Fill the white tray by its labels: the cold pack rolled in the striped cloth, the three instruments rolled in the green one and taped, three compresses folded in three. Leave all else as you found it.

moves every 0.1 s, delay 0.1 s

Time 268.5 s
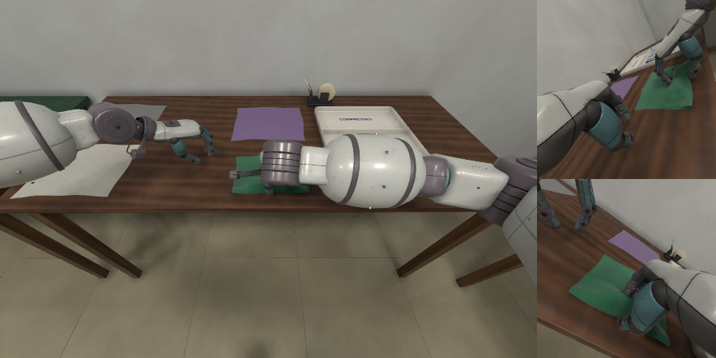C549 R499627358500600507499493600044t521528653i530592655m506593654e614577309 L444616376520596517427526437026t521465653i530419655m506419655e340548268 E500549

hold
hold
R501501500500499500500
R501500500500497500500
R503500501500494500500
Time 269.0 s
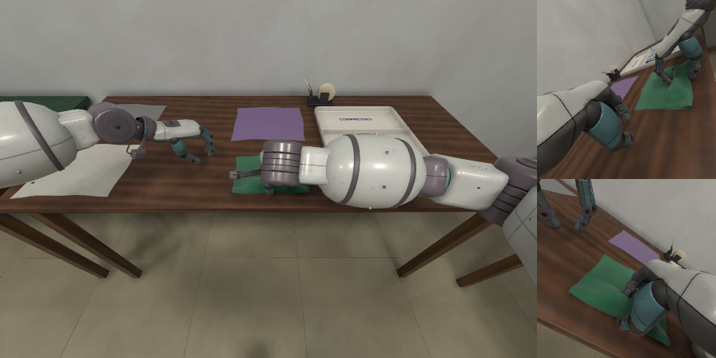C549 R500627358500600507499493600044t522528653i530591654m506592654e615577309 L444616376520596517427526437026t521465653i530419655m506419655e340548268 E500549

R504500501500492500500t500508499
R506501503500489500500e516490492
R506502504500486500500e518489491
R507502506500484500500t500503500i500497500e519489489
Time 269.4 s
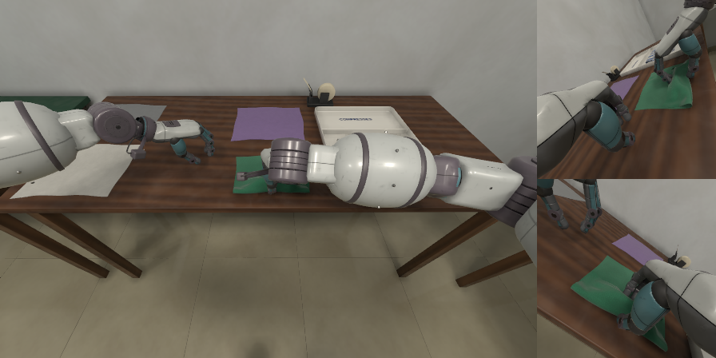C549 R500626358499600508490492599040t522530652i530590654m506590654e619575307 L444616376520596517427526437026t521465653i530419655m506419655e340548268 E500549

R507503507500483500500e519490489
R507503509499482500500
R507503510499481500500
R508502510499481501500
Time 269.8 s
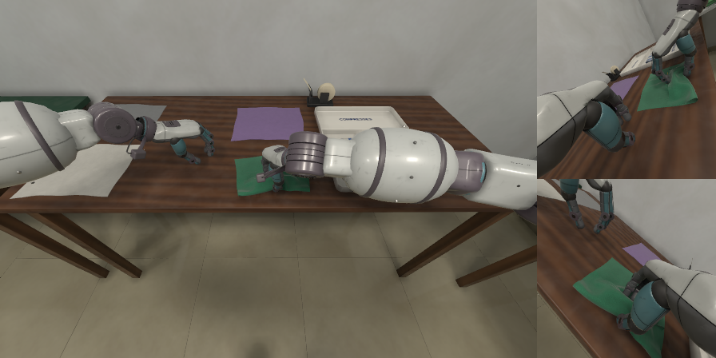C549 R503626361498600508465492593041t522529653i530590654m506590654e626570303 L444616376520596517427526437026t521465653i530419655m506419655e340548268 E500549

R509502509500481501500t499506499i500496499m500498500
R510502508500480501500i500495499e513484492
R510502507500480501500t500508499i500494499
R510502508499480500500t500504499i500497500m500499500
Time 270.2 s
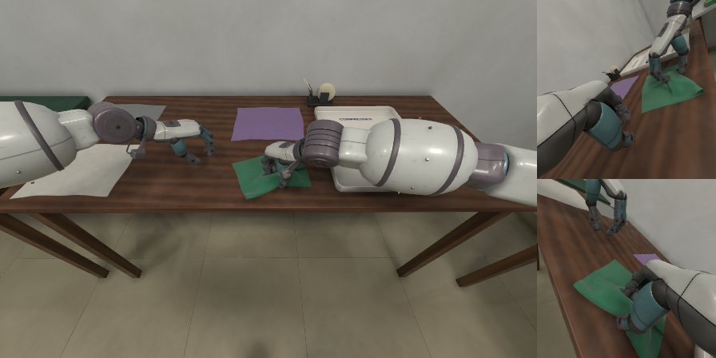C549 R505626364496600507444492582041t522529653i530590654m506590654e632565300 L444616376520596517427526437026t521465653i530419655m506419655e340548268 E500549

R509503508499481500500t500504499i500497500m500499500
R509503509499481500500
R509503509500481500500
R508503510500480500500t499503500
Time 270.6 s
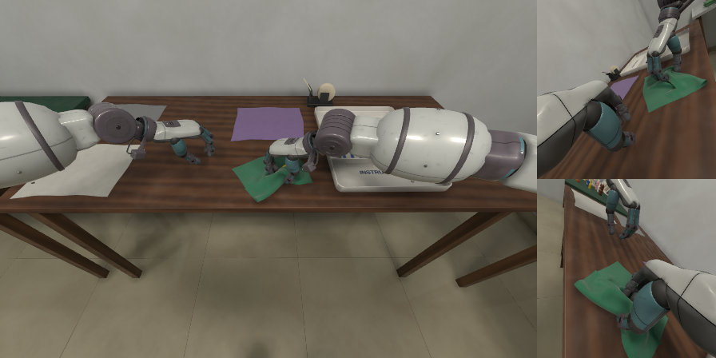C549 R509626367495600505423492564039t523530653i530590654m506589654e634559299 L444616376520596517427526437026t521465653i530419655m506419655e340548268 E500549

R507503511499480500500e496492506
R506503512499481500500
R505503512499481500500m500499500
R504503511500481500500t499504499
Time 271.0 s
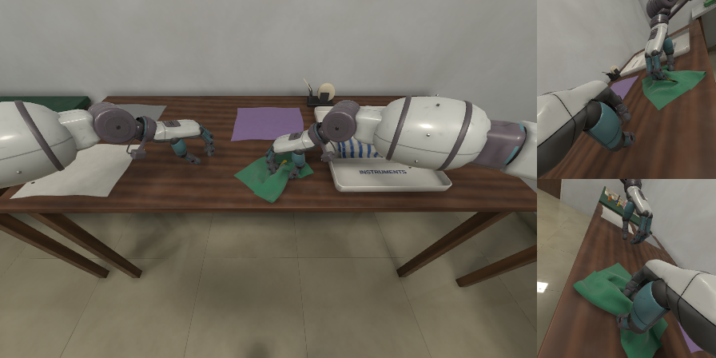C549 R511626371493600503407492537039t522530653i530590654m506589654e633556301 L444616376520596517427526437026t521465653i530419655m506419655e340548268 E500549

R503503510500482500500
R503503509500484500500
R502503509500485500500e487505510
R501502507499488500500
